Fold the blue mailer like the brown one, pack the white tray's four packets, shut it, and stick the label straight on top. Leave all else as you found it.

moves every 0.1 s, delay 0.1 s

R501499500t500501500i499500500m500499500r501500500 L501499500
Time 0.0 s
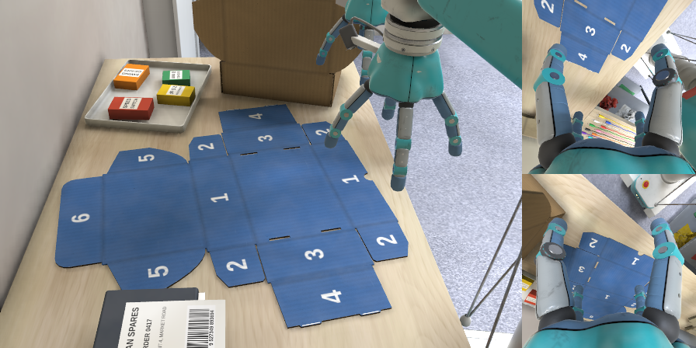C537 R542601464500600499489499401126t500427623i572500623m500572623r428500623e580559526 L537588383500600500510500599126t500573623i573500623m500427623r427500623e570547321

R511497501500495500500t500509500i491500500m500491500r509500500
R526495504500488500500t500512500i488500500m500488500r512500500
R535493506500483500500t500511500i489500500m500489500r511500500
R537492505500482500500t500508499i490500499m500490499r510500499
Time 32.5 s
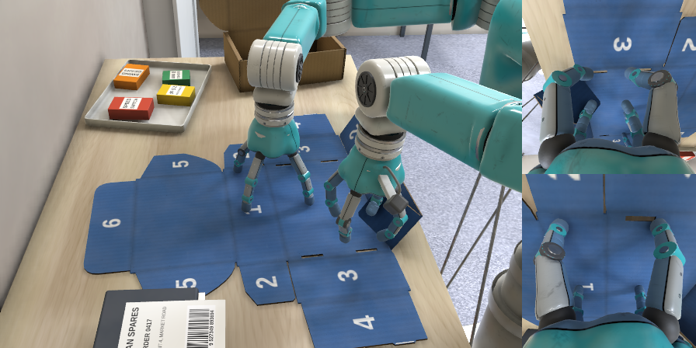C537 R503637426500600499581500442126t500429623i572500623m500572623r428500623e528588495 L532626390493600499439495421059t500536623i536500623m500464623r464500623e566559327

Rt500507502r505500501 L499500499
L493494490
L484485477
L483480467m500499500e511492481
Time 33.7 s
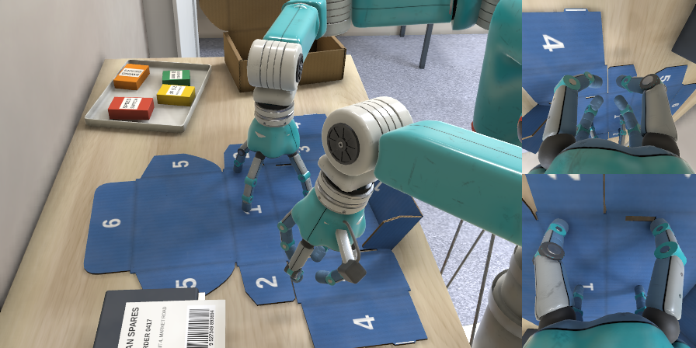C537 R503638426500600499581500442126t500429623i572500623m500572623r429500623e528588495 L508625365474596512440494420029t500522622i521500621m500479622r480500621e574564310

L478527494505500508500t500502502i503500502r496500502
L487524498t500504502
L495517501501500502500m500497501r497500501
Ri488500504r502500501 L498509505
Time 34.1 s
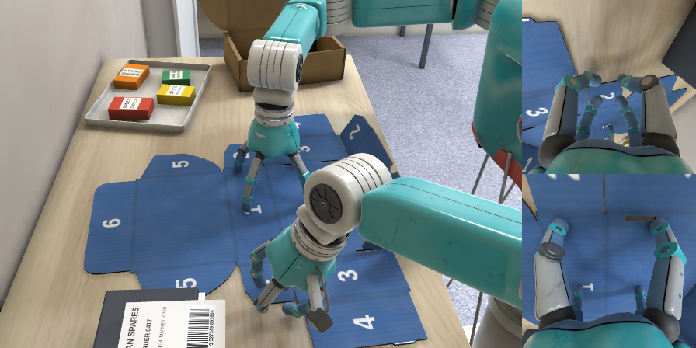C537 R503638426500600499581500442126t500429623i572500623m500572623r429500623e528588495 L502635364467593516441493420034t500524623i523500623m500476623r477500623e573572309

L499503510
Rr501500501 L498501513
L498500513
L499500509i502500501
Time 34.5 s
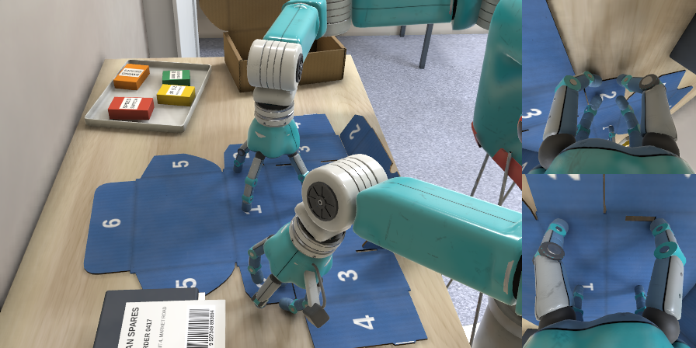C537 R503638426500600499581500442126t500429623i572500623m500572623r429500623e528588495 L501636367466593516441492420034t500524623i524500623m500476623r476500623e571572312

Rm500495503r501500501 L500501508
L501502507501501499500
Rt500505502
Rm500495502 Li498500500
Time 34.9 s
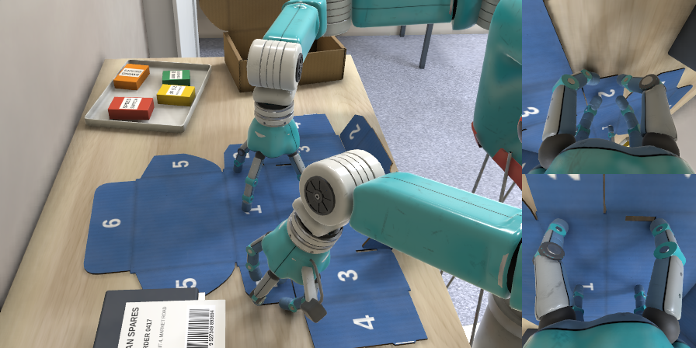C537 R503637426500600498581499442126t500429623i572500623m500571624r429500624e528588495 L501635368466593515440491420034t500524623i526500623m500476623r476500623e571572312

Ri488500504 Li497500500
L501499507504500500500
Rm500496501 L501494509507500500500
L501489509510500501500i495500500
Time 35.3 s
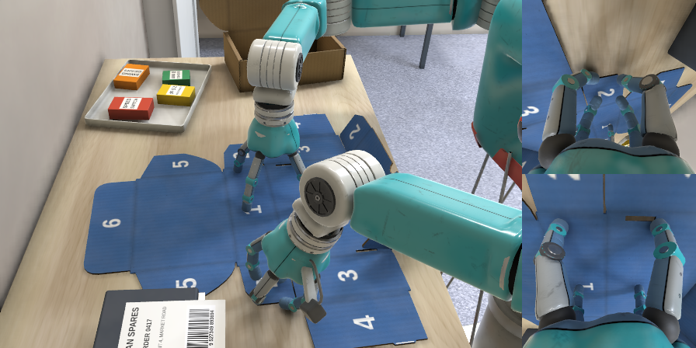C537 R503637426500600499581499442126t500429623i572500623m500571624r429500624e528588495 L501634368466592519440494420034t500524623i529500625m500476623r476500623e571572311

Rr500500499 L501484509513501501500
L500480510515502502500i487500497
Rm500496501 L500478513515502502500i483500495
L499478520513502501500i479500494
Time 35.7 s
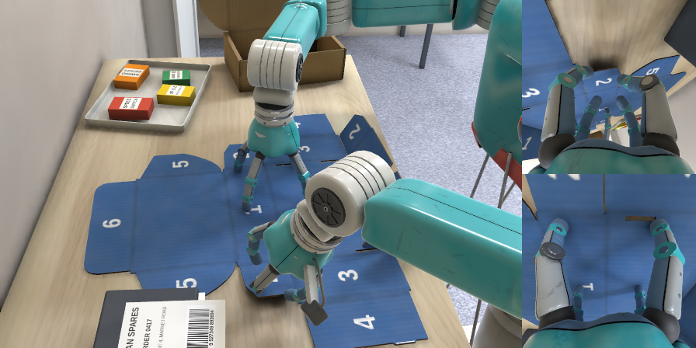C537 R503637426500600499582499442126t500429623i572500623m500571623r429500623e528588495 L501627369464587535438506422034t500524623i537500626m500476623r476500623e575573306

L497481528509501499500i477500493
Rt500505501 L495488536503500497500i477500494
L492498540497500495500i485500496
L492500536494500494500i502500501
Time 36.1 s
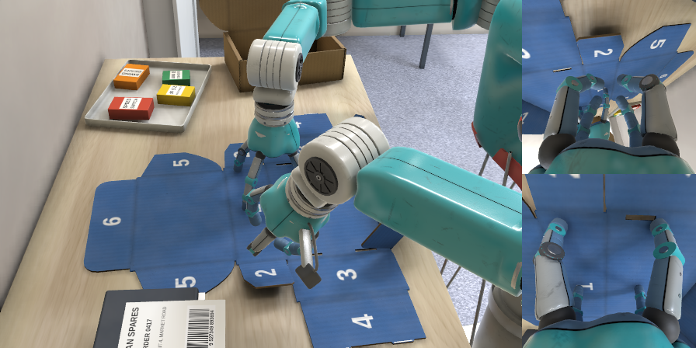C537 R503638426500600499581499442126t500428623i572500623m500571623r428500623e528588495 L499621383469587538437511423034t500524623i514500619m500476623r476500623e570571315

Rr500500501 L494506535494500493500i509500503
Rm500497501 L495514531496500492500i510500504
L496520526498501490500i507500503
Rt500506502i487500504 L497522518500502489500
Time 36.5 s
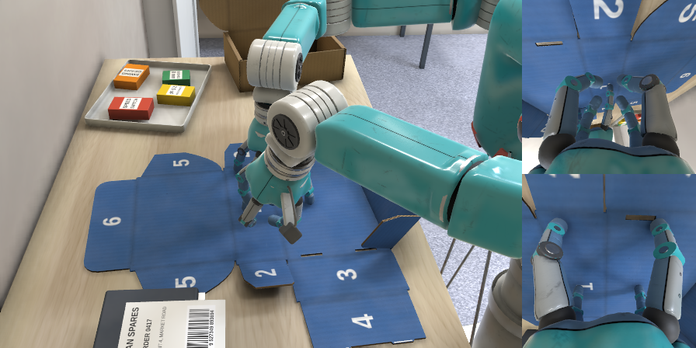C537 R503638426500600499581499442126t500428623i572500623m500571623r428500623e528588495 L498626396481593532438514423034t500524623i522500623m500476623r476500623e562573332

L499523512502502489500
L500516506503501492500i501500500
L499506502
Rm500498501
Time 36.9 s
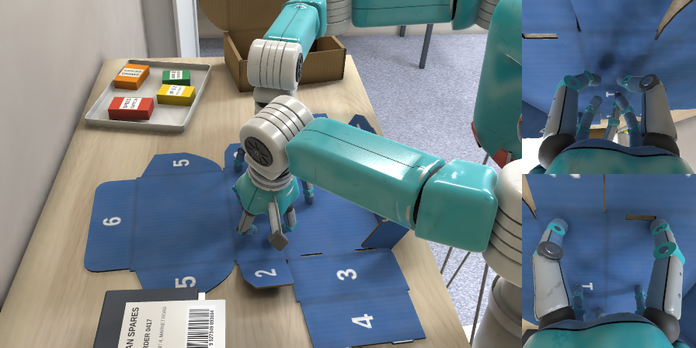C537 R503638426500600499581499442126t500428623i572500623m500571623r428500623e528588495 L498633400492593535439523424034t500524623i524500623m500476623r476500623e560579338

Rt500505503
Rr501500500 Lt500502500i502500500m500498500r498500500
L500490489501501500500t500507500i507500500m500493500r493500500
L501477474503501501500
L502474463505501501500
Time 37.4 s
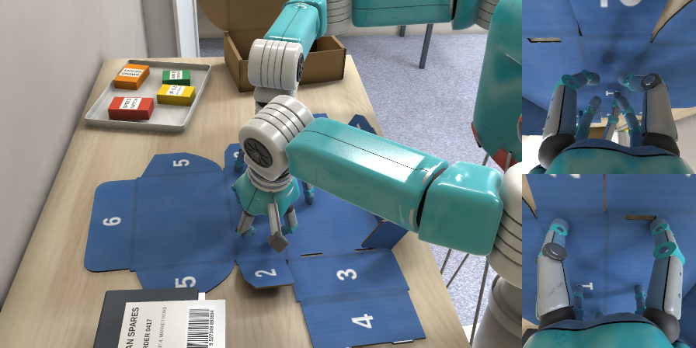C537 R503637426500600499581500442126t500429624i572500623m500571623r428500623e528588495 L498628395491592537438524425044t500529623i528500623m500472623r472500623e561577333

Rt500505501 L503480459505501500500
Rt500504501 L503490456505500500500
Rm500499502 L504496454505500501500
L505503457505500500500
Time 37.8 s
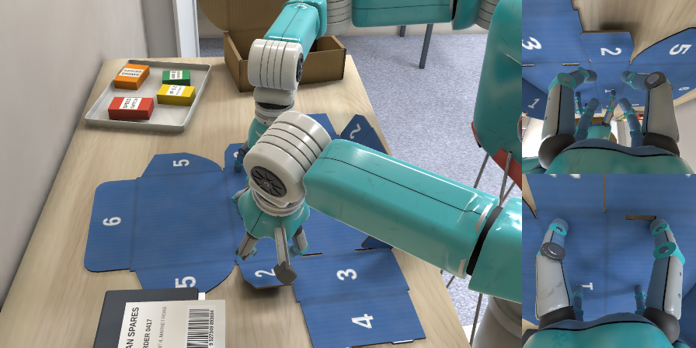C537 R503637426500600499581499442126t500428624i572500623m500571624r428500623e528588495 L500623373490589545437530428048t500530623i531500623m500469623r470500623e568576317

Rt500504501m500499501 L504509464504500500500
L502519478503500500500
L500528492502500500500
Rm500499500 L498525507501500500500
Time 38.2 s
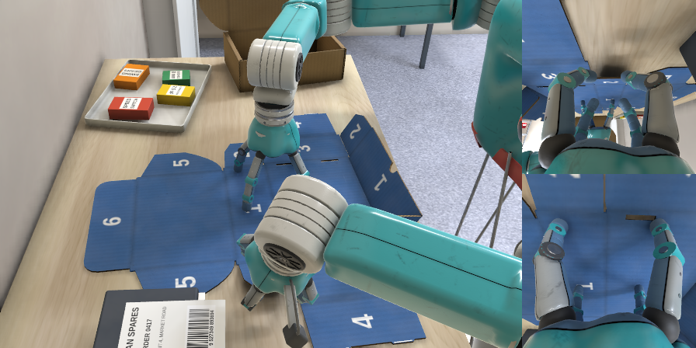C537 R503637426500600499581499442126t500428623i572500623m500571624r428500623e528588495 L502631366490587549437533429048t500530623i531500623m500469623r470500623e572582310

Rt500504501 L497513517
Ri488500503 L497498520
Rm500499500 L497487516499500500500t500499500i498500500m500502500r502500500
L497480517496500499500t500496499i493500498m500507498r507500498
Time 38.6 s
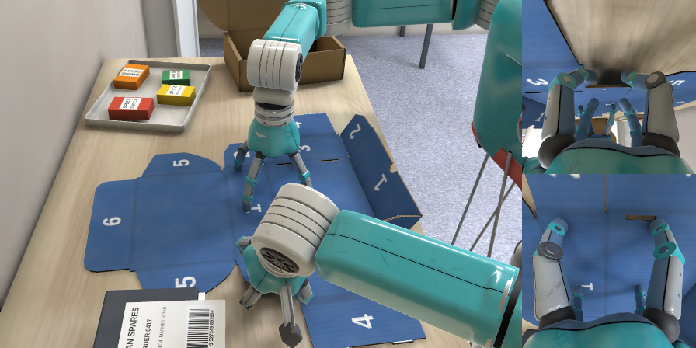C537 R503638426500600499581499442126t500428623i572500623m500572623r428500623e528588495 L501631373490587549437532429047t500530623i530500623m500469623r470500623e569582314

L496476520494500499500t500486495i479500492m500521492r521500492
Rt500504502 L496479527493500499500t500479491i470500485m500530485r529500485
L495485532493500499500t500474485i464500476m500535476r534500477
L495494535494500499500t500483490i476500483m500522485r522500485
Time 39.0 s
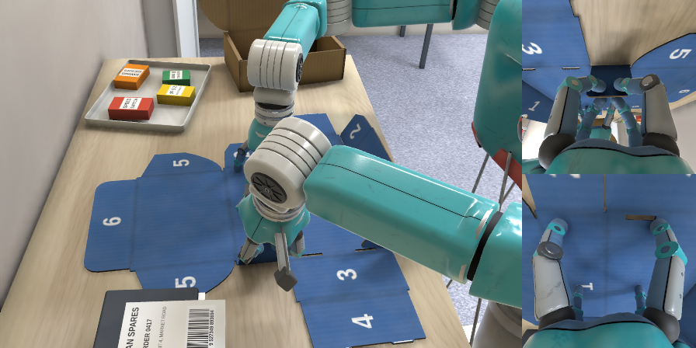C537 R503638426500600499581499442126t500428623i572500623m500572623r428500623e528588495 L499624383492592539438526426006t500510614i513500616m500491615r491500615e564575324

L495500536496500500500t500497499i484500490m500513492r512500493
Ri488500504m500499501 L495507536498500500500t500503502i491500496m500507496r507500496
L496512533500500500500t500507504i496500500m500503497r503500497
L497516527t500510506i502500504m500500498r500500498
